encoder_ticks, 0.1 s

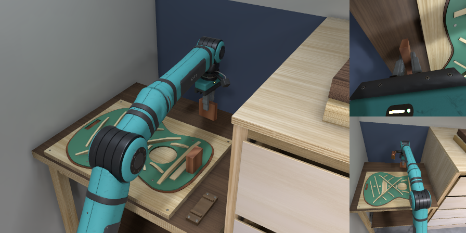R joints 15 29 60 0 91 -78, 909 -227 62, 0 0 -100, -90 44 0, 17. Camera -284 -397 822, 80 20 -56, 23 -97 -2
2217,2376,2729,2045,3083,1155,17

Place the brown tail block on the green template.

2168,2329,2780,2046,3081,1366,0
